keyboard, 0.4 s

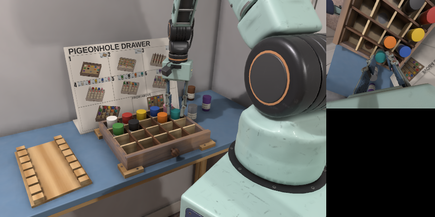R 54 413 835, 0 100 -1, -97 0 24, 35. Camera 489, 1 44 90, 100 -2 0

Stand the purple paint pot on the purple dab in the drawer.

> f1 z12
